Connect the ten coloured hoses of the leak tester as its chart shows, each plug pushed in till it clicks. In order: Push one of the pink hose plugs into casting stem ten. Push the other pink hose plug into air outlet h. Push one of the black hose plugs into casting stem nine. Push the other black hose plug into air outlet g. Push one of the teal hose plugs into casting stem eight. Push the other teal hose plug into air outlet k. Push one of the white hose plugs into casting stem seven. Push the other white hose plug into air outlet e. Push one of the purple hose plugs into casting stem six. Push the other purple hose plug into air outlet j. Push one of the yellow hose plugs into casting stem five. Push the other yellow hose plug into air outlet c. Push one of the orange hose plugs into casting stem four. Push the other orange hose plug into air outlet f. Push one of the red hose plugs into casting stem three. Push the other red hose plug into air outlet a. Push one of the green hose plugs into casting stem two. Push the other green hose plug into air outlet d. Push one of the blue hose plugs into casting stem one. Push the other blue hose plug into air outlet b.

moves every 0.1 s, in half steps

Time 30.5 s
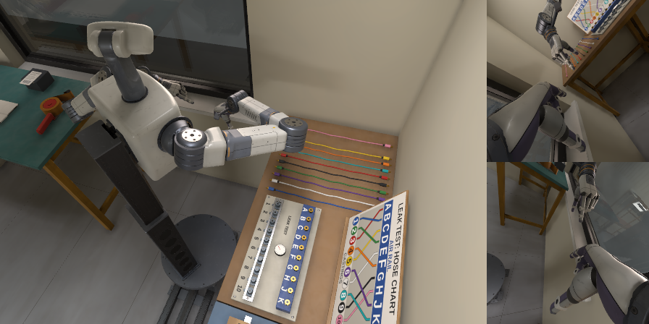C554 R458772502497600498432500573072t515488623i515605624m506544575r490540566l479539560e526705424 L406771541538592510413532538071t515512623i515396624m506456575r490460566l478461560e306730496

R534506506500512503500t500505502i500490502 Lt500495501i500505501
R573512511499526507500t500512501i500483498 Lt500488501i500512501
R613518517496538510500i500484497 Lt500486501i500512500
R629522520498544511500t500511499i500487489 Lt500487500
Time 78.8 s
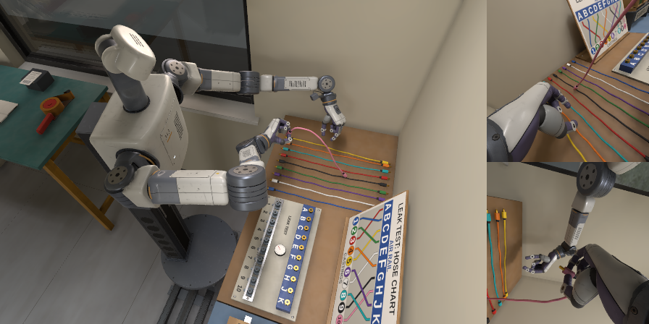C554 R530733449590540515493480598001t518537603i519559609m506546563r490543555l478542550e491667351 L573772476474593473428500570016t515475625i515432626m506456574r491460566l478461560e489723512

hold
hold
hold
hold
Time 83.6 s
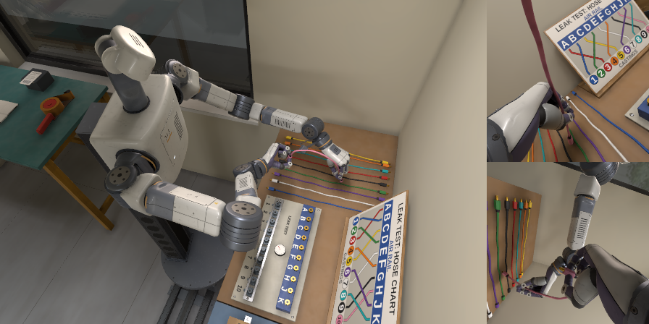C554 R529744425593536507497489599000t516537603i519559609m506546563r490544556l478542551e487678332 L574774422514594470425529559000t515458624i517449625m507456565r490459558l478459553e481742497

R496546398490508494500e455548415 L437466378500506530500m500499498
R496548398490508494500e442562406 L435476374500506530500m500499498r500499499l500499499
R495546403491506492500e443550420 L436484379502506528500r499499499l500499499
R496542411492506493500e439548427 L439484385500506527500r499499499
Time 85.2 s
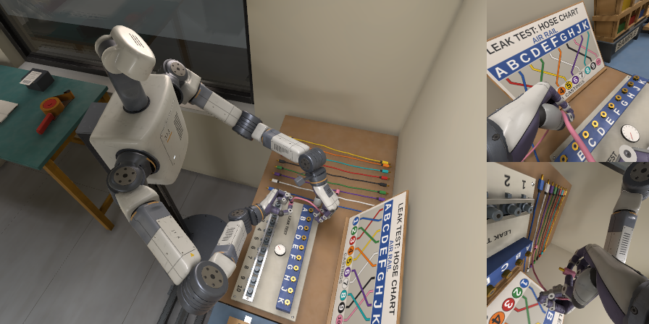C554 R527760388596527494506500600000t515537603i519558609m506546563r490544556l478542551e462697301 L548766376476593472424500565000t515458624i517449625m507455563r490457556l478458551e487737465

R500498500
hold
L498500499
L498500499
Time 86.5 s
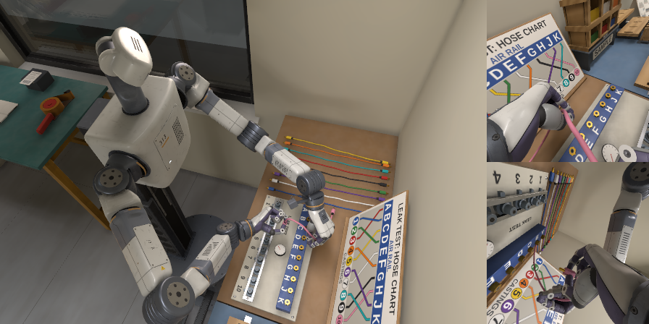C554 R519760365593527477524500597000t515537603i519558609m506546563r490544556l478542551e439697292 L537766350471593476437500578000t515458624i517449625m507455563r490457556l478458551e493737449

B500500439
R500500503 B500500451
B500500467
B500500485
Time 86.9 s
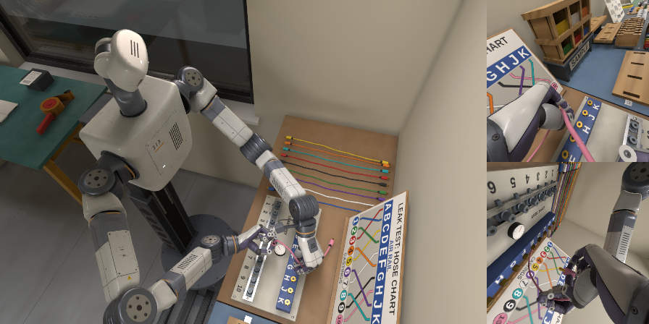C554 R509760348589527464538500593000t515537603i519558609m506546563r490544556l478542551e419697287 L525766330468593481449500586000t515458624i517449625m507455563r490457556l478458551e495737435

hold
hold
hold
hold
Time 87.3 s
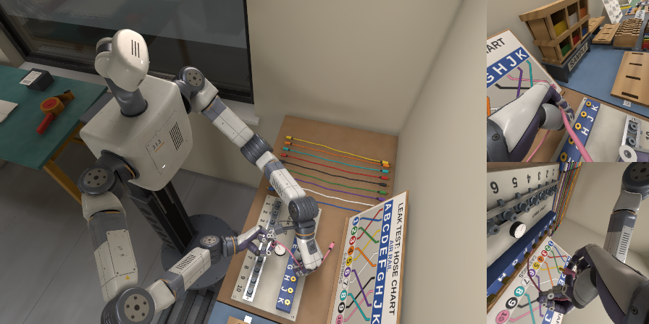C554 R509760348589527463538500592000t515537603i519558609m506546563r490544556l478542551e419697287 L525766330468593481449500586000t515458624i517449625m507455563r490457556l478458551e496737434

hold
hold
Lt501494497i501506497m500500502r500501502l500501501
Lt501506500i500494500m500501504r500501504l501502505
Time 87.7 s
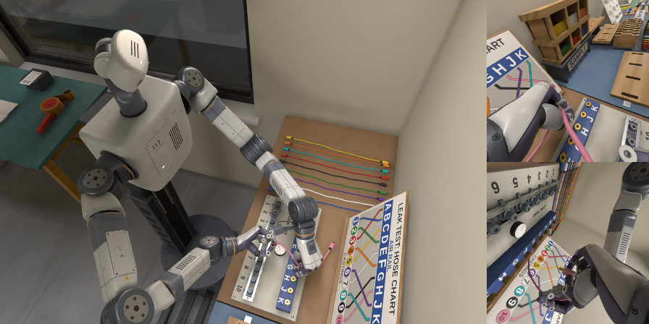C554 R508760348589527463538500592000t515537603i519558609m506546563r490544556l478542551e419697287 L524766330468593481449500586000t515458624i517449625m507455563r490457556l478458551e496737434

Lt500514500i498486500m500501509r500503507l501503506
Lt500514501i498486501m500501505r500502507l501502506
Lr500501505
Lm500500502
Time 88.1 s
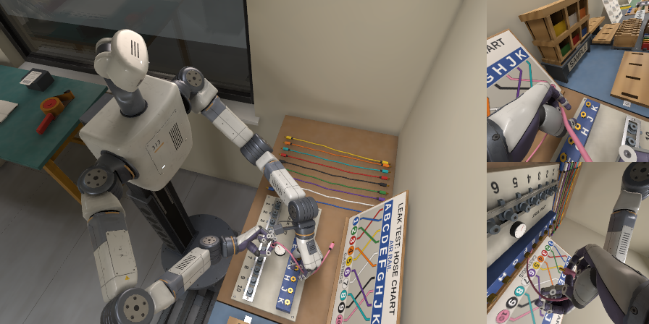C554 R509760348589527463538500592000t515537603i519558609m506546563r490544556l478542551e419697287 L524766330468593481449500586011t515472624i515435626m507456570r490460564l479461558e496737434

Lr500500502l500500502
hold
Lm500500502
hold
Lm499500502
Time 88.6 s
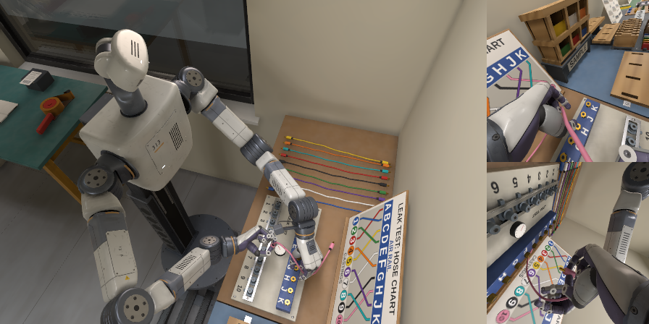C554 R509760348589527463538500592000t515537603i519558609m506546563r490544556l478542551e419697287 L524766330468593481449500586013t515473625i515434626m507457573r490460566l478461560e496737434

L502500504
L512500526
L524502551500502500500
L538502581
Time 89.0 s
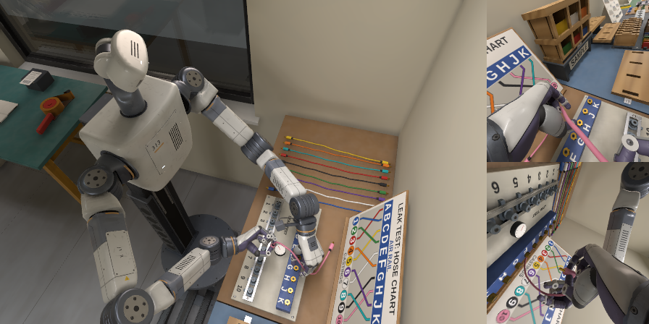C554 R508760348589527463538500592000t515537603i519558609m506546563r490544556l478542551e419697287 L526766333468593481449500586013t515473625i515434626m506457574r490460566l478461560e496738438

L546502599500504500500
L549502610
L552502613500504500500
L551502612502504501500
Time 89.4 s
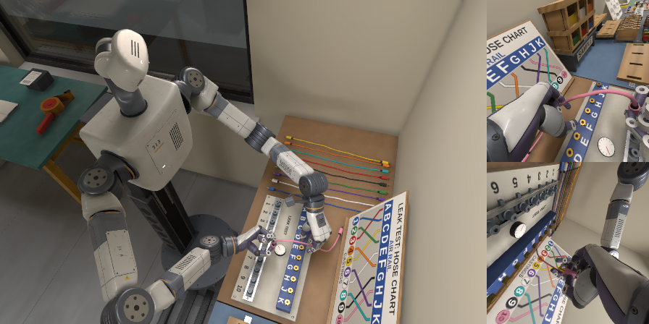C554 R509760348589527463538500592000t515537603i519558609m506546563r490544556l478542551e419697287 L536766355468593482451500587013t515473625i515433626m506457574r490460566l478461560e499741454

L552502613502504501500
L551502612500504500500
L551502614500504500500
L552502613
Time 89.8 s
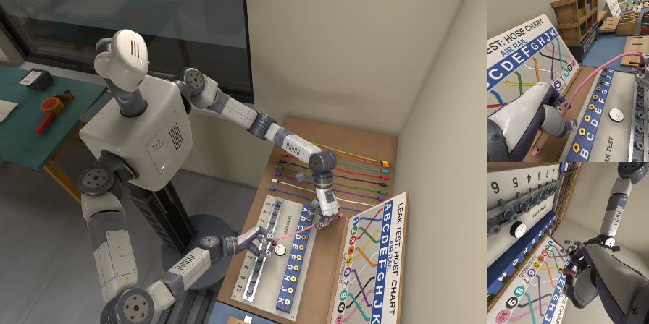C554 R509760348589527463538500592000t514537603i519558609m506546563r490544556l478542551e419697287 L545767377467593483454500589013t515473625i515433626m506457574r490460566l478461560e501740469

L552502613502504501500
Rt503509496i502487491 L549502607
L546502599500504500500
L539502585
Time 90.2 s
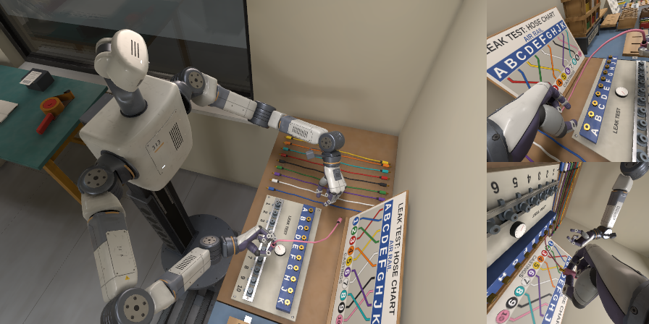C554 R509760348589527463538500592000t514537603i518558609m506546563r490544556l478542551e419697287 L555767398467593483456500590013t515473625i515433626m506457574r490460566l478461560e502737481

L531500567500502500500
L518500543
hold
hold
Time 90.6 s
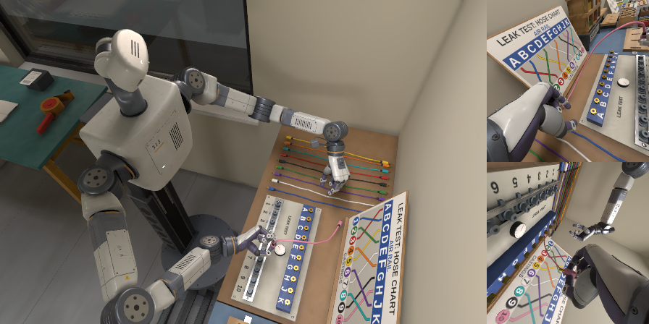C554 R509760348589527463538500592000t514537603i518558609m506546563r490544556l478542551e419697287 L559767408467593483456500590013t515473625i515433626m506457574r490460566l478461560e502736486

hold
hold
hold
hold
L502502501
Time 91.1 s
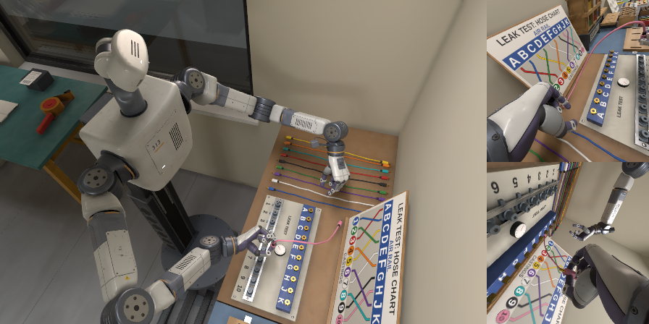C554 R509760348589527463538500592000t514537603i518558609m506546563r490544556l478542551e419697287 L559767408467593484456500590013t515473625i515433626m506457574r490460566l478461560e502736485

hold
L502500501
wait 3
R500498500 L500496500
R500488500 L499472502t500502500i500498500
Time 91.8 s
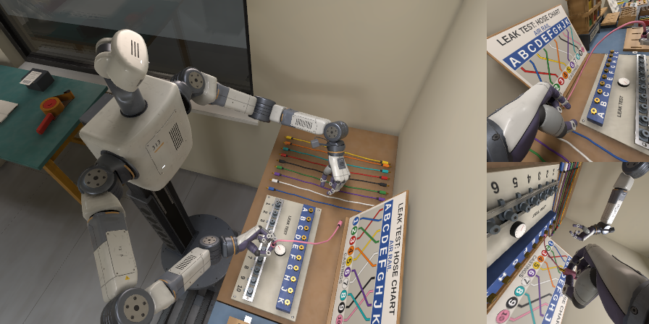C554 R509760348589527463538500592000t514537603i518558609m506546563r490544556l478542551e419697287 L560767408467593484456500590013t515473625i515433626m506457574r490460566l478461560e502736485

R500478500 L495446506498502499500
R500466500 L473438527498506490500
R499460502 L448452553495512482500
R499452502 L424476577491516474500
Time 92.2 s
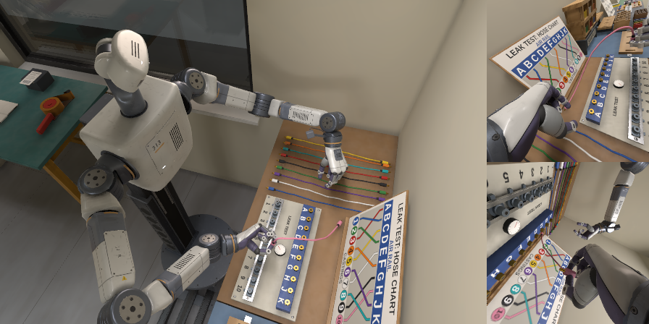C554 R509754348589528463538500592000t514537603i518558609m506546563r490544556l478542551e418693286 L555757412472595484460504592016t514475625i515432626m506456574r490460566l478461560e500734493

R499448502 L416490586490518469500
R500446500 L412500588491518468500
R500448500 L415500585491518471500
R501452498 L416502583491518471500
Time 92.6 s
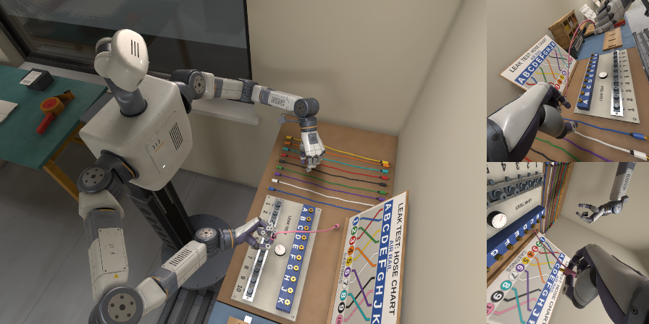C554 R508744348589528463538500592000t514537603i518558609m506546563r490544556l478542551e416687285 L539756429491597480473517595016t514475625i515432626m506456574r490460566l478461560e483734517

R500454500 L419500583491518471500e387482592
R499458502 L417500585491518471500e373496569
R500460500 L417502585491518471500e361506548
R500464500 L421504580491518471500
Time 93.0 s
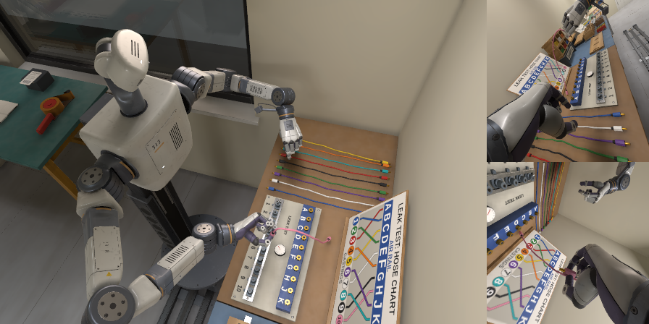C554 R508736348589528463538500592000t514537603i518558609m506546563r490544556l478542551e415681284 L524756445508596474489527596016t514475625i515432626m506456574r490460566l478461560e459732532

R500468500 L431504572494516473500
R500472500 L443502562494512479500
R501476498 L454502550496510483500
R501484498 L472504532496506489500
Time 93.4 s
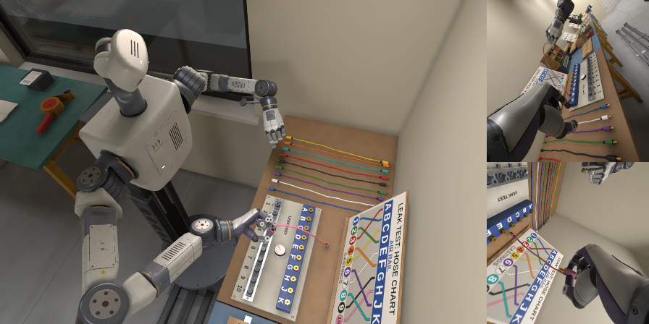C554 R508730348589527463538500592000t514537603i518558609m506546563r490544556l478542551e414676284 L512756457521592469503532595016t514475625i515432626m506456574r490460566l478461560e436734533

hold
hold
hold
L500500500
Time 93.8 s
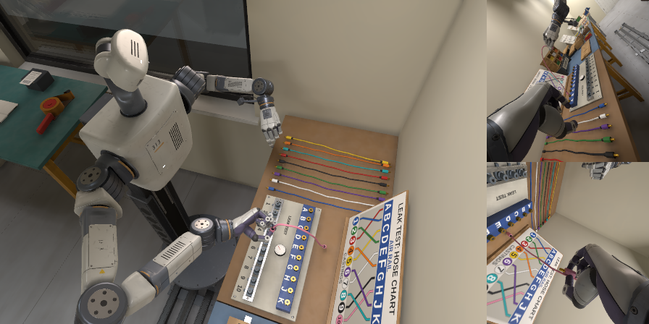C554 R508729348589528463538500592000t514537603i518558609m506546563r490544556l478542551e413676284 L511756459523592468504532595016t514475625i515432626m506456574r490460566l478461560e433734533

hold
R502500501
hold
R503500500
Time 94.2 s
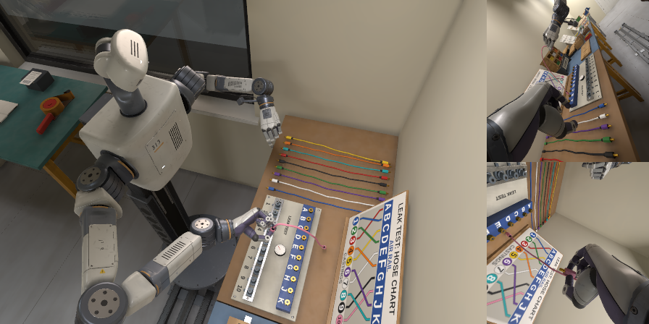C554 R509729348589527463538500592000t514537603i518558609m506546563r490544556l478542551e414676284 L511756459523592468504532595016t514475625i515432626m506456574r490460566l478461560e433734533

hold
hold
L500500500
hold
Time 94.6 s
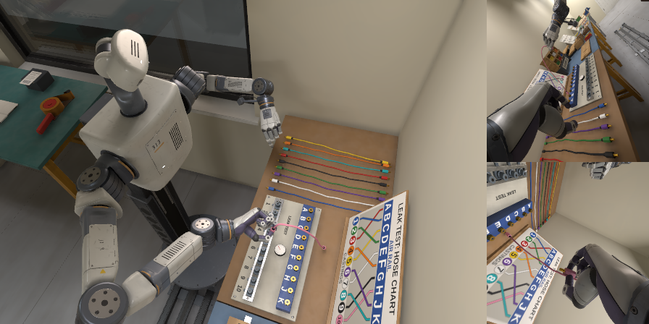C554 R509729348589527463538500592000t514537603i518558609m506546563r490544556l478542551e414676284 L511756459523592468504532595016t514475625i515432626m506456574r490460566l478461560e433734533

B500500506
B500500520
B500500538
B500500554
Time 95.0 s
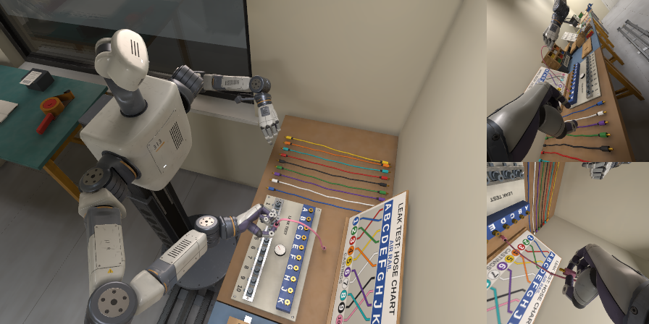C554 R513729354591527468533500594000t514537603i518558609m506546563r490544556l478542551e421676285 L509756465525592469499532595016t514475625i515432626m506456574r490460566l478461560e427734534

B500500564
B500500568
Rt504510496i503487492 B500500566
B500500558
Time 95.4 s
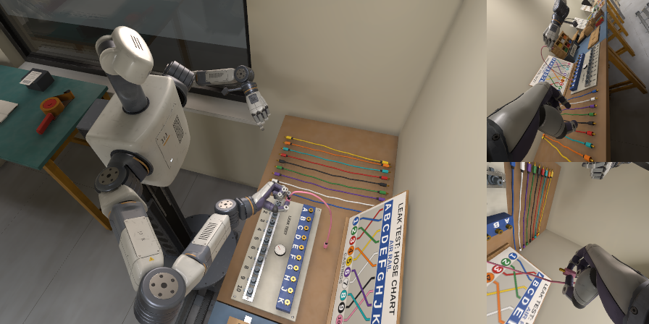C554 R524729377595528485515500599000t515537603i518558609m506546563r490544556l478542551e447676292 L499756485530592474482532593016t514475625i515432626m506456574r490460566l478461560e406734538

B500500544
B500500527
hold
hold
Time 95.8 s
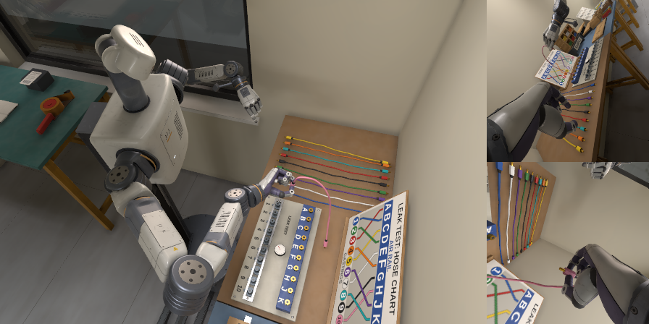C554 R527729388596527494506500600000t516537603i518558609m506546563r490544556l478542551e458676297 L493756494532592477473532591016t514475625i515432626m506456574r490460566l478461560e396734538

hold
hold
hold
hold
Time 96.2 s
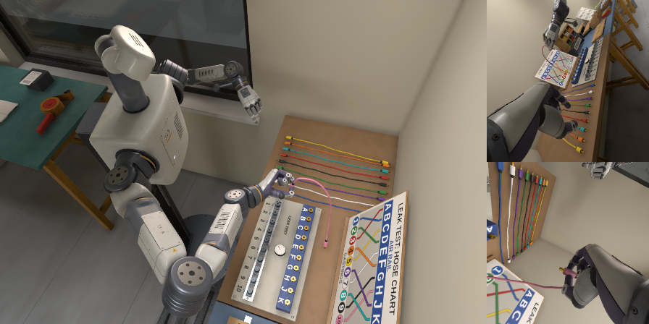C554 R527729388596527494507500600000t516536603i518558609m506546563r490544556l478542551e458676297 L493756493532592477474532591016t514475625i515432626m506456574r490460566l478461560e396734538

hold
R513492519503498505500 L532506494499496507500
R527482539508498509500 L567512484498490517500
R542474561511496515500 L601518479499486526500
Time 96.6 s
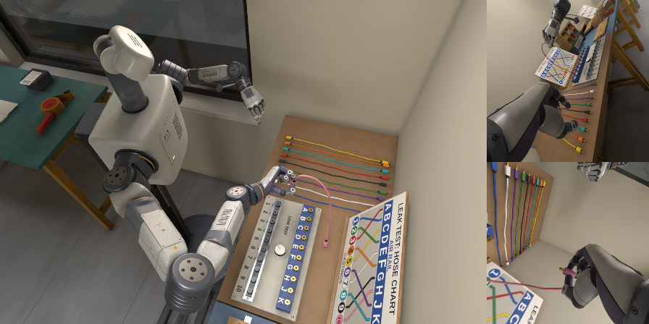C554 R529727391595530495506498600001t516536603i518558609m506546563r490544556l478542551e461674299 L498757492528593477470531590016t515475625i515432626m506456574r490460566l478461560e403734541

R551472572514494518500e555452556 L618524478499484528500
R554468577515494519500e560420577 L625524477499484528500
R552466578515494519500e557402593 L623524475498482530500
R550464579514494520500t503512494i503486491e547408598 L622522474498482530500e641514470
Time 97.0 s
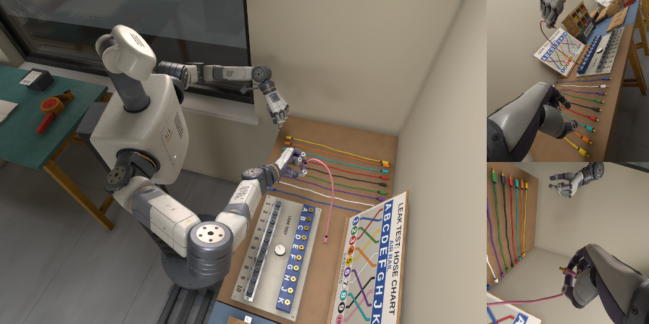C554 R539722406591542502503489599001t516536603i518558609m506546563r490544556l478542551e472660313 L521762488511597478455524586016t515475625i515432626m506456574r490460566l478461560e431732545

R550464579514494520500t502512494e537428591 L624524474498482530500
R553466579514494520500t503514492i504484489e531452580 L626524472498482530500
R554468577515494519500t503517491i504481487e527470572 L626524472499482528500
R551470572515494519500t504519489i505479485e525486562 L623524472499482528500
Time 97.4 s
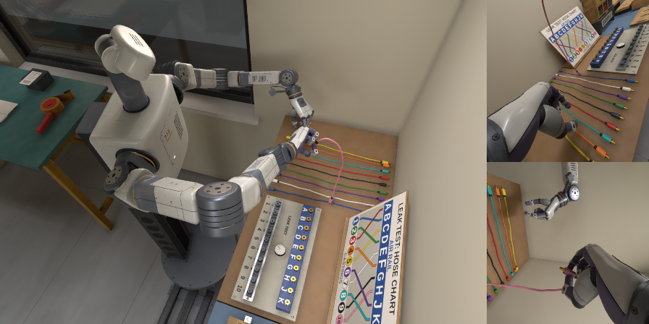C554 R549716422584553510501480598000t516537603i518558609m506546563r490544556l478542551e479649330 L545767483493597477441515579016t515475625i515432626m506456574r490460566l478461560e458735534

R544472565514494518500t504521488i505477483e522494554 L617522473497484527500
R538472557512494513500t505523485i506475480e518498546 L606520476499484526500
R533478550509496511500e515502540 L591518479500488521500
R528482541508498509500t505519489i505478484m500500499r500500499e513504533 L574514483501490517500
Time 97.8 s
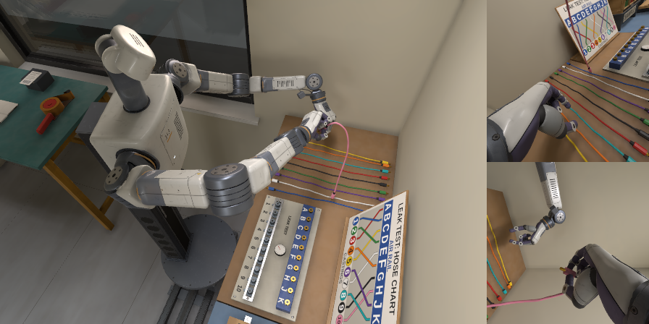C554 R557711434577561517500472596000t515538603i518558609m506546563r490544556l478542551e483648340 L565771479478594474431504573016t515475625i515432626m506456574r490460566l478461560e480730517

R522486533506498508500t504515492i504481487m500500498r500501498l500500499e512506526 L556510485501492511500
R511490518505498504500t503511495i503485491e507504514 L532506491500494506500
Rt503509496i503487492r500500499
R497498500m500500501
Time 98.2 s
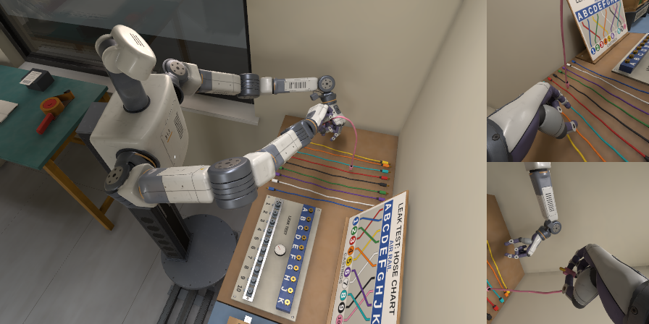C554 R560709438575563520501469595000t515537603i518559609m506546561r490544555l478542550e484649344 L573772476474593473428500570016t515475625i515432626m506456574r490460566l478461560e489725510

hold
hold
hold
R499526502e505510504
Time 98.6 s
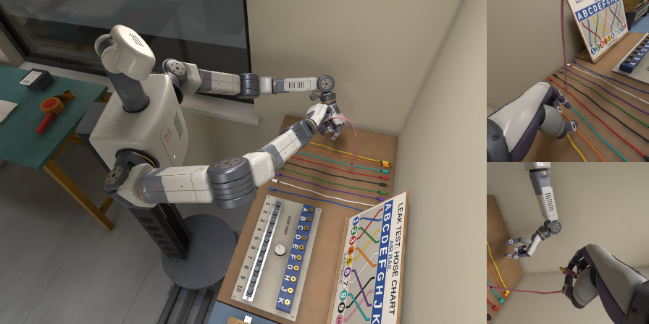C554 R560709438575563520501469595000t516537603i518558609m506546562r490544555l478542550e484649344 L572772477474593473428500570016t515475625i515432626m506456574r490460566l478461560e489725510

R496550502t502510496r500500501l501500501e510524506
R490572502
R489576504500500497500
R474574509498500493500e516540506
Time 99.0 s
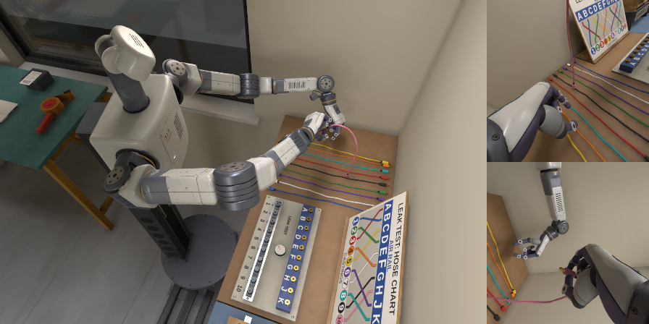C554 R558721439575563520500469595000t515537603i518558609m506546562r490544556l478542551e487655345 L572772477474593473428500570016t515475625i515432626m506456574r490460566l478461560e488726510

R457560515496500489500e512526513
R438534522493500483500e504494525
R425514527492500479500
R418498529491500476500t502511495i503486491e499474534
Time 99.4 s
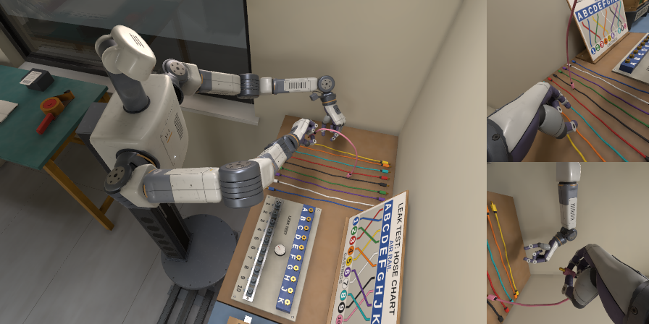C554 R550729442580557518498472596000t515537603i518558609m506546562r490544556l478542551e488656349 L572772476474593473428500570016t515475625i515432626m506456574r490460566l478461560e488725510

R420496528491500476500t503514493i504483489e503496521
R424502526493500478500e508520509
R435510523493500481500t503510496i503487492e512538505
R454524516495500485500e515558498
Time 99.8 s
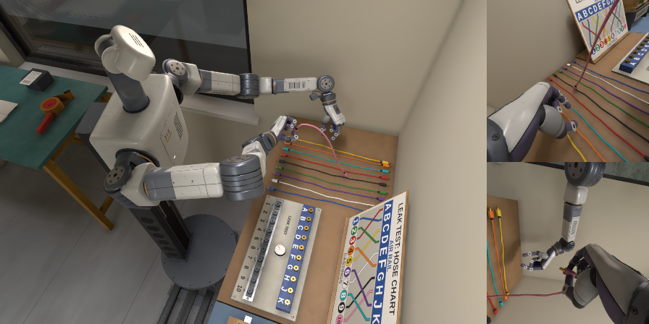C554 R533729447589544515494479597000t515537603i518558609m506546562r490544556l478542551e489658352 L572772476474593473428500570016t515475625i515432626m506456574r490460566l478461560e488726510

R472530510496500489500t502510496e514562493
R488524505e508544494
R496510502e503520497
hold
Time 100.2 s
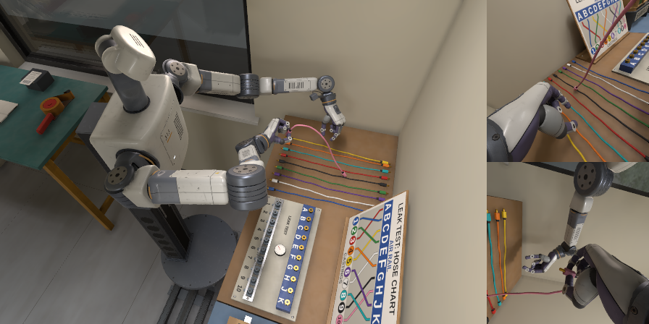C554 R529733449591539515493480598000t515537603i519558609m506546562r490544556l478542551e491667352 L572772476474593473428500570016t515475625i515432626m506456574r490460566l478461560e488726510

hold
hold
hold
hold
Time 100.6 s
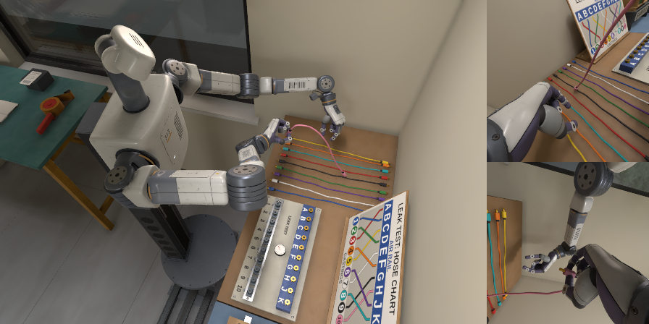C554 R529733449591539515493480598000t515537603i519558609m506546562r490544556l478542551e491667351 L572772477474593473428500570016t515475625i515432626m506456574r490460566l478461560e488725510

R501502498
hold
hold
hold
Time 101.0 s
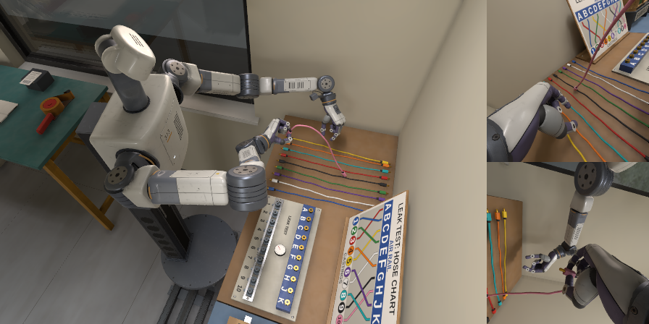C554 R530733449591539515493480598000t515537603i519558609m506546562r490544556l478542551e491667351 L572772477474593473428500570016t515475625i515432626m506456574r490460566l478461560e488725510

hold
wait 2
L506506490497494492500
L513514479493488483500
L518522471490484475500
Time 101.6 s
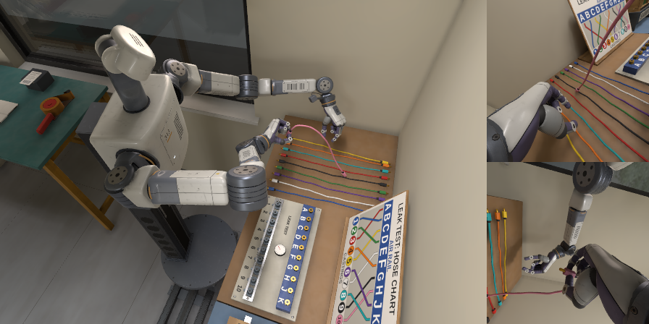C554 R530733449591540515493480598000t515537603i519558609m506546562r490544556l478542551e491667351 L574773475480593470426505567016t515475625i515432626m506456574r490460566l478461560e486728510

L522522469488482471500
L523524465487480470500
L523524465487478470500
L522526463487478470500
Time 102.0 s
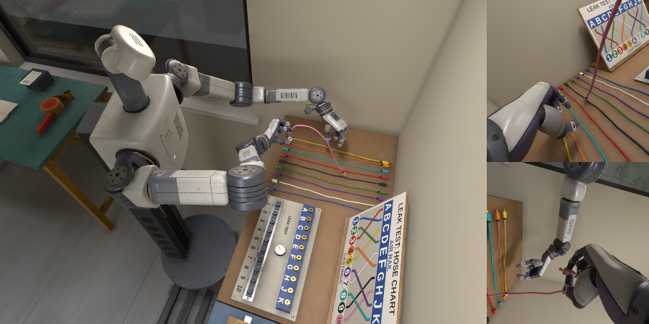C554 R530733449591540515493480598000t515537603i519558609m506546562r490544556l478542551e491667351 L579778468502592462421525556016t515475625i515432626m506456574r490460566l478461560e480737508

L523526465488480468500
L522526463488482471500
L520528465490482475500
L517536459493486481500
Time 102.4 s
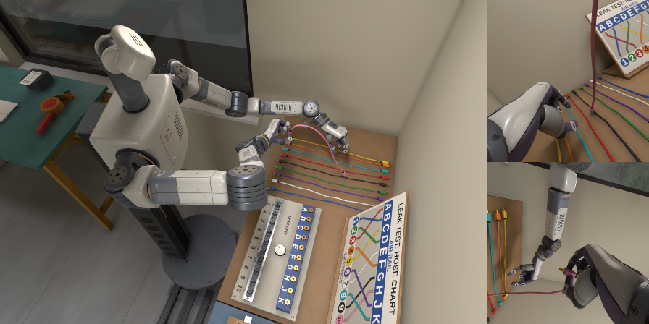C554 R530733449591540515493480598000t515537603i519558609m506546562r490544556l478542551e491667351 L584782461525587457421544543016t515475625i515432626m506456574r490460566l478461560e474745502

L512544450495490488500
Rt504510495 L508544448498496493500
L503538452
L499526459
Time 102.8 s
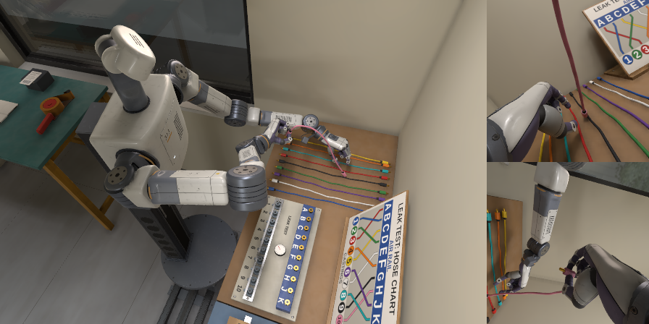C554 R530733448591540515493480598000t515537603i519558609m506546562r490544556l478542551e491667351 L587791451532584456423550539016t515475625i515432626m506456574r490460566l478461560e474748493

L493518462
L493512472
L491508476
L495504488
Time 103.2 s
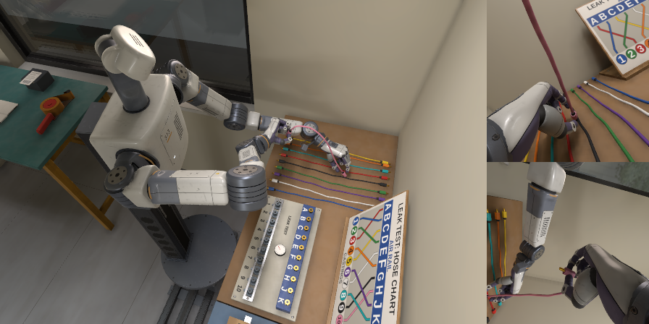C554 R530733449591539515493480598000t516537603i519558609m506546562r490544556l478542551e491667351 L585793445532584456423550539016t515475625i515432626m506456574r490460566l478461560e474749489

L500502494
hold
hold
hold
hold
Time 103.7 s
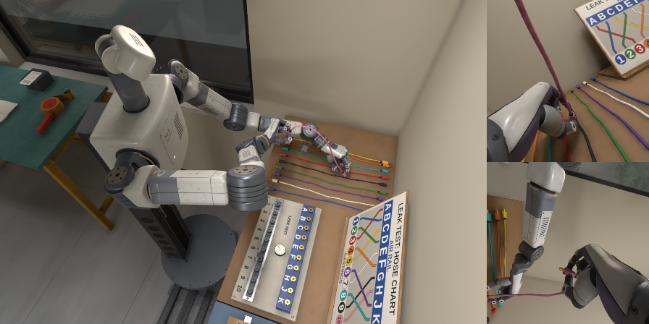C554 R530733449591540515493480598000t516537603i519558609m506546562r490544556l478542551e491667351 L585794444532584456423550539016t515475625i515432626m506456574r490460566l478461560e474749489

hold
L498500499
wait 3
Lt500494500i500507500
hold
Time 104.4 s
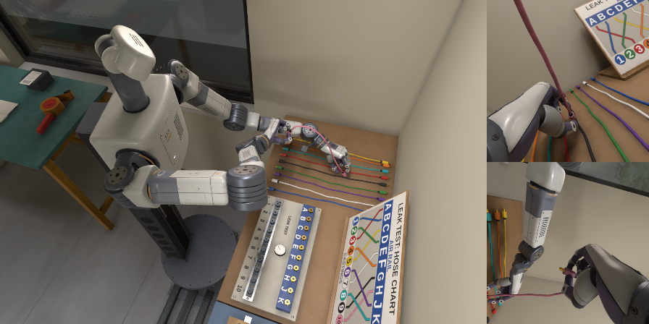C554 R530733449591540515493480598000t516537603i519558609m506546562r490544556l478542551e491667351 L585794444532584456423550539015t515474625i515433626m506456574r490460566l478461560e474749489

Lt500494500i500507500
Lt501495500i501508500
Lt500495500i501507500
Lt500495500i501508500
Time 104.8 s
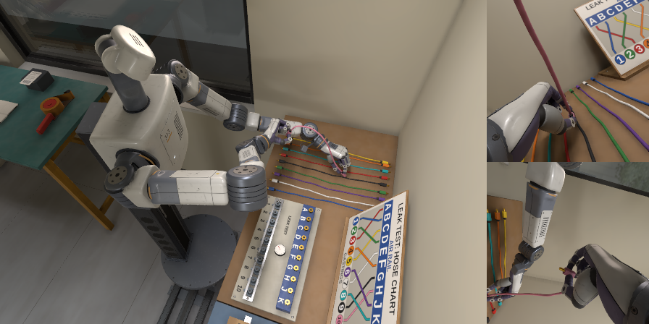C554 R530733449591540515493480598000t516537603i519558609m506546562r490544556l478542551e491667351 L585794444532584456423550539002t515467625i516443626m506456574r490460566l478461560e474749489

Lt500495500i501507499
Lt501497499i501505498
Lt501491497i502511496m501500498r500500498l501500498
Lt501488496i502513495m501500497r500500497
